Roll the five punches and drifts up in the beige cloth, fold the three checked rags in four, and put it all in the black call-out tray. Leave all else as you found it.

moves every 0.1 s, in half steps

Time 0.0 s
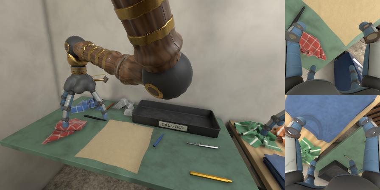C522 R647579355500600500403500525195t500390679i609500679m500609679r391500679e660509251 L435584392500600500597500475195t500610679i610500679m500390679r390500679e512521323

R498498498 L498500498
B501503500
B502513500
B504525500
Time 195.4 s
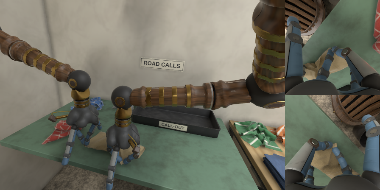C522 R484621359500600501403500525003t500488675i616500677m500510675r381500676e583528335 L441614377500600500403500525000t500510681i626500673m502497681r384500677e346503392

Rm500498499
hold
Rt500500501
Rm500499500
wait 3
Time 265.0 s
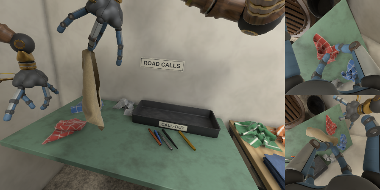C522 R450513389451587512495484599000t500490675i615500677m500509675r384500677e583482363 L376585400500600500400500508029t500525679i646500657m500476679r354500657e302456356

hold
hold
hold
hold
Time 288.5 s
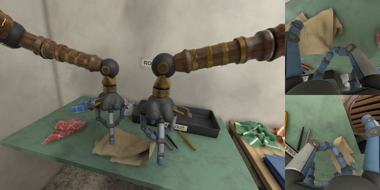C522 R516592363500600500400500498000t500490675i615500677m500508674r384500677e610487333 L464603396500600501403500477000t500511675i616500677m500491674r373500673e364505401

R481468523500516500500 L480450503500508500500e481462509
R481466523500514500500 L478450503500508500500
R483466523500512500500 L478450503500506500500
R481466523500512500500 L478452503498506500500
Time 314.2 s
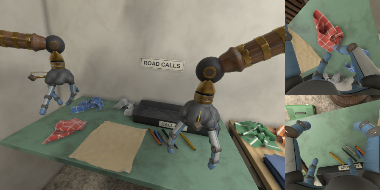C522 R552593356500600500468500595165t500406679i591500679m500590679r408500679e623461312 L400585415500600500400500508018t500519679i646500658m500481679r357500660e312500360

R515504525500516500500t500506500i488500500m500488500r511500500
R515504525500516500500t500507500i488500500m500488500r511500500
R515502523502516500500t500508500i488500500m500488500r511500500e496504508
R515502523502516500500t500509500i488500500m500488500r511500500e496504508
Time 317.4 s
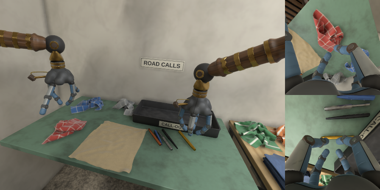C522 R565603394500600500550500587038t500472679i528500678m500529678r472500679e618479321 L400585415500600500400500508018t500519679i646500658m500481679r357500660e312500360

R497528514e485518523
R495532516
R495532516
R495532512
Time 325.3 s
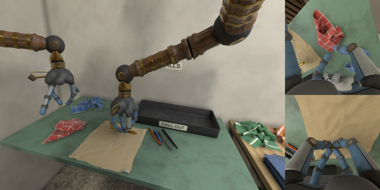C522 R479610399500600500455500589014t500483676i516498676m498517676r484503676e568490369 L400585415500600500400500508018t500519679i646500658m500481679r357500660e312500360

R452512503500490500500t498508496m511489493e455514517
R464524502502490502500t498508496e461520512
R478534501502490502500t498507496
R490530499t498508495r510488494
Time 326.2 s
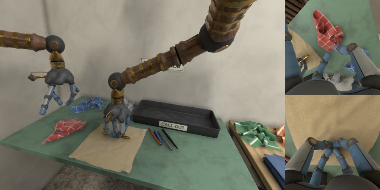C522 R472619400499600500449499586014t500483676i516498676m498517676r484503676e559496372 L400585415500600500400500508018t500519679i646500658m500481679r357500660e312500360

R500498498t499506497i493508496m508492495r507496496
Rt500502499i498503499m503497499r503497499
Rt500499500i501500500m500501500r499500500
Rt500498500i501500500m500501500r498499500
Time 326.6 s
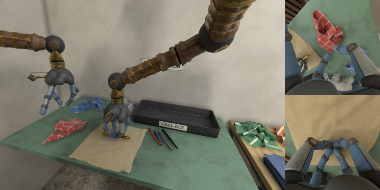C522 R472619400499600500449500586015t500483676i517498676m498518677r484504676e558496372 L400585415500600500400500508018t500519679i646500658m500481679r357500660e312500360

Rt500497500i502500500m500502500r498499500
Rt500497500i503500500m500503500r497499500
hold
Rt500498500i503501500m500503500r496499500
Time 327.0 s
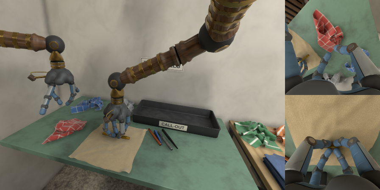C522 R472619400499600500449499586021t500480676i520498676m498520676r481503676e558496372 L400585415500600500400500508018t500519679i646500658m500481679r357500660e312500360

hold
hold
hold
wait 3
R504498498
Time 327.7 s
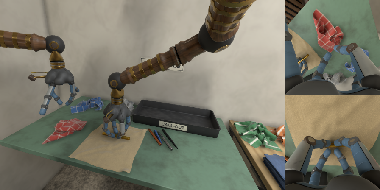C522 R472619400499600500449500586024t500479676i522499676m498522676r478502676e558496372 L400585415500600500400500508018t500519679i646500658m500481679r357500660e312500360

hold
hold
hold
R502486498
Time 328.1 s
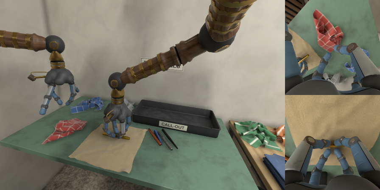C522 R472619400499600500449499586024t500479676i522499676m498522676r478502676e559496372 L400585415500600500400500508018t500519679i646500658m500481679r357500660e312500360

R504474496
R510462497500504500500t500499501i501500501m501501501r499500501e510476505
R516458497500510500500t500497502i503500502m501503502r497499502
R532466500500520500500t500496502i504501502m501504502r497498502
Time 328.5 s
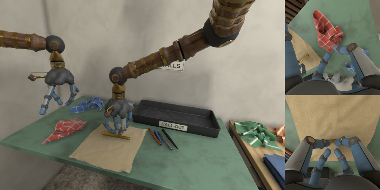C522 R474612400499600500452499588026t500478677i523499677m499523677r477502677e562491372 L400585415500600500400501508018t500519679i646500658m500481679r357500660e312500360

R544478500500528500500t500496502r497498502
R554484501500528500500m501502501
R560486501498524500500r498499501e541488480
R564488502498522500500
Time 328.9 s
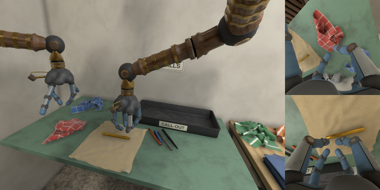C522 R485608401499600500471500596032t500474678i526500678m500526679r474500679e572489367 L400585415500600500400501508018t500519679i646500658m500481679r357500660e312500360

R564490504500522498500m500501500
R564492504500522498500i501500500
R564492504500522500500e542490474
R564492502500524500500
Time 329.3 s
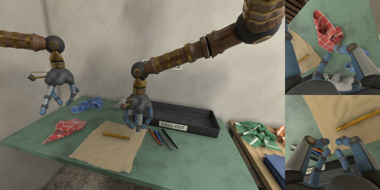C522 R499606402500600500487500599033t500474679i526500678m500527679r474500679e583487361 L400585415501600500400501508018t500519679i646500658m500481679r357500660e312500360

R562494501500524500500
R562498501500524500500
R564500502500526500500e534496472
R564500502500528498500
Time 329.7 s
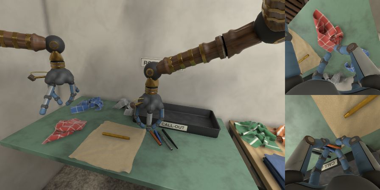C522 R513606403500600500507500600033t500474679i527500678m500527679r474500679e592486354 L400585415500600500400501508018t500519679i646500658m500481679r357500660e312500360

R564500502500528498500
R564502502500526500500
R564504502500526500500e528502470
R564506502500528500500e526504469
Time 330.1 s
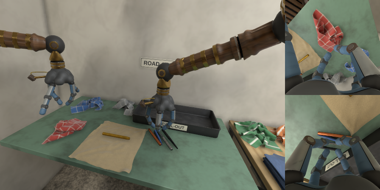C522 R527606404500600500527500596033t500474679i527500678m500527679r474500679e599487346 L400585415500600500400501508018t500519679i646500658m500481679r357500660e312500360

R560506501500528500500e524504471
R548506501500522500500
R532504500502514500500
R516502499
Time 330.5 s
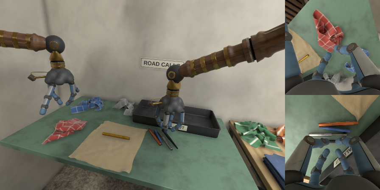C522 R537608404500600500542500591033t500474679i527500678m500527679r474500679e604487340 L400585415500600500400500508018t500519679i646500658m500481679r357500660e312500360

R504500498500502498500
hold
R500500498500500500500
hold
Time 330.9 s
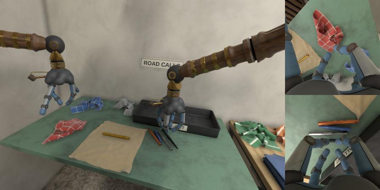C522 R538608404500600500544500590033t500474679i527500678m500527679r474500679e604488340 L400585415500600500400500508018t500519679i646500658m500481679r357500660e312500360

hold
R504502498
R506510500
R508518500
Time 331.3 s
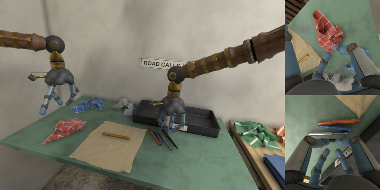C522 R539609404500600500544500590033t500474679i527500678m500527679r474500679e604488340 L400585415500600500400500508018t500519679i646500658m500481679r357500660e312500360

R508524500
R506526500
R504528498e490516505
R500528498e490516505
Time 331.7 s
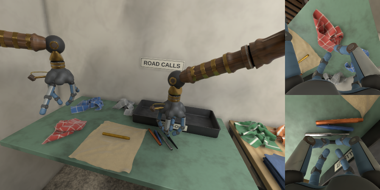C522 R540615405500600500544500590033t500474679i527500678m500527679r474500679e603492340 L400585415500600500400500508018t500519679i646500658m500481679r357500660e312500360

R500526498e490518503
R500520498e492516502
R502514498e494510502
hold
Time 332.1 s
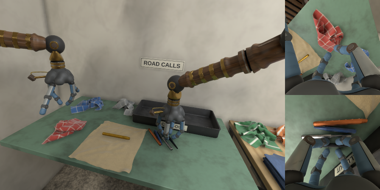C522 R540620405500600500544500590033t500474678i527500678m500527679r474500679e601495340 L400585415500600500400500508018t500519679i646500658m500481679r357500660e312500360

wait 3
R500500498
R500502498
hold
hold
Rt500499500
Rm501500500
Rr499500500
Rt500499501i500500501
Rt500501501i498500501m500498501r502500501
Rt500504500i496500500m500496500r504500500
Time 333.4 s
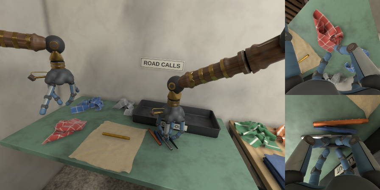C522 R540620405500600500544500590033t500474679i526500679m500526679r473500679e601495340 L400585415500600500400500508018t500519679i646500658m500481679r357500660e312500360

Rt500505500i495500500m500495500r505500500
Rt500505500i494500500m500494500r506500500
Rt500505500i495500500m500495500r505500500
Rt500505500i495500500m500495500r502500500
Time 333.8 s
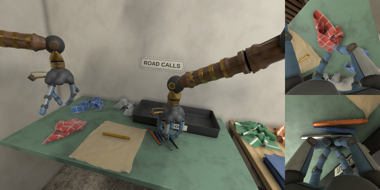C522 R540620405500600500544500590023t500479679i521500679m500521679r478500680e601495340 L400585415500600500400500508018t500519679i646500658m500481679r357500660e312500360

Rt500502499i496500498m500496498r504500498
Rt500505497i491501495m500491495r509500495
R502502496t500508495i487501492m500486492r515499492
Rt500509494i487502492m501486492r515499492
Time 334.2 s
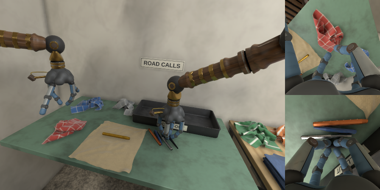C522 R540620405500600500544500590017t500481678i518498678m498518678r482502678e601495340 L400585415500600500400500508018t500519679i646500658m500481679r357500660e312500360

Ri489503494m503489494r512497494
Rt500506497i496504498m504496498r504495498
Ri494504497m505495497r506494497
Rm505494497
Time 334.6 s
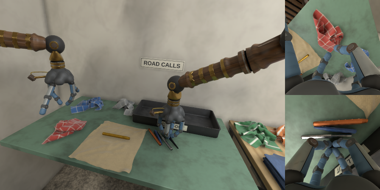C522 R540620405500600500544500590012t500484676i515498676m497515676r485503676e601495340 L400585415500600500400500508018t500519679i646500658m500481679r357500660e312500360

hold
Ri493505497m506494497r506493497
hold
R500498498i493506496r506492496
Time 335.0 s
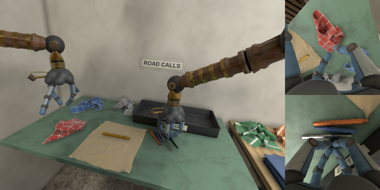C522 R540620405500600500544500590012t500484677i515498676m498515676r484502677e601495340 L400585415500600500400500508018t500519679i646500658m500481679r357500660e312500360

R500496498
R500494498t500505497m507493496r508491496
R502488496i491506495m507492495r509491495
R502482496i491502494m502491494r510499494
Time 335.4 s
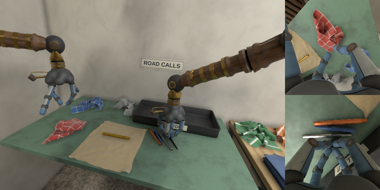C522 R540618405500600500544500590011t500484676i516498676m498515676r484501677e602494340 L400585415500600500400500508018t500519679i646500658m500481679r357500660e312500360

R500480498
R500478498
R500474498
R500474500m503492496r509498495
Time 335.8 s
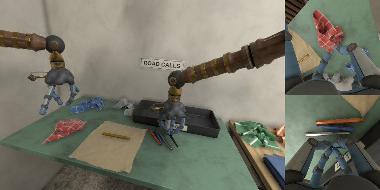C522 R540614405500600500544500590010t500485676i515497676m497514675r485502676e603492340 L400585415500600500400500508018t500519679i646500658m500481679r357500660e312500360

R500484498
hold
hold
R502498498
R500496498
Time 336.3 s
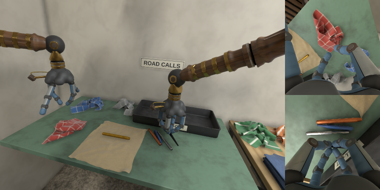C522 R540612405500600500544500590010t500485676i515497676m497514676r485502676e603491339 L400585415500600500400500508018t500519679i646500658m500481679r357500660e312500360

R492494498500494502500e496496508
R480490495500488502500e491490516
R466486492500480500500
R456482494500474500500
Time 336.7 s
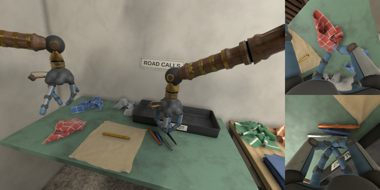C522 R534610404500600500533500594010t500485676i515497676m497514676r485502676e602489342 L400585415500600500400500508018t500519679i646500658m500481679r357500660e312500360

R452482493500474500500
R450484493500476500500
R448488495500476500500e472494532
R448492495500478500500e470494534
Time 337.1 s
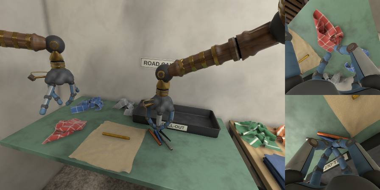C522 R523607403500600500515500599010t500485676i515497676m497514676r485502676e598487348 L400585415500600500400500508018t500519679i646500658m500481679r357500660e312500360

R448494495500478500500e470500530
R448496495500478502500e470502528
R450496497500478502500
R450498497502480500500
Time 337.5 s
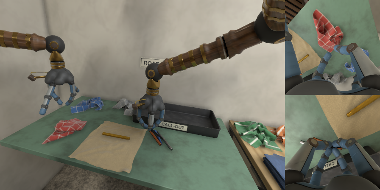C522 R512607403500600500498500600010t500485676i515497676m497514676r485502676e591487354 L400585415500600500400500508018t500519679i646500658m500481679r357500660e312500360

R448498499502480500500
R450500499500482500500
R450498499500484500500e462500530
R448498499500484502500e460500530
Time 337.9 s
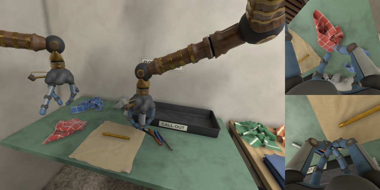C522 R500607403500600500484500599010t500485676i515497676m497514676r485502676e583488360 L400585415500600500400500508018t500519679i646500658m500481679r357500660e312500360

R448498499500482502500
R450498497500482500500
R450498499502482500500
R450500501502482500500
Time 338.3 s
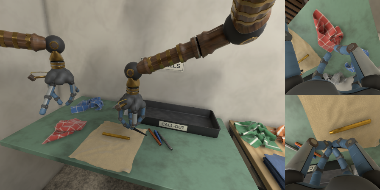C522 R488607404500600500471500596010t500485676i515497676m497514676r485502676e575489366 L400585415500600500400500508018t500519679i646500658m500481679r357500660e312500360

R450500501500480500500e454502525
R450500499500478500500e454498525
R452500501502478500500e455502523
R452504501502482502500e459508518
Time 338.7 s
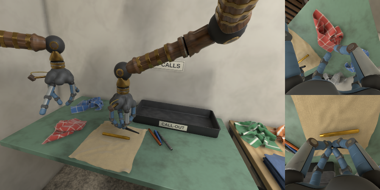C522 R479608404500600500457500590010t500485676i515497676m497514676r485502676e565489371 L400585415500600499400500508018t500519679i646500658m500481679r357500660e312500360

R454510501500486502500e457512516
R458516502500492500500
R470518500500494500500
R484516499
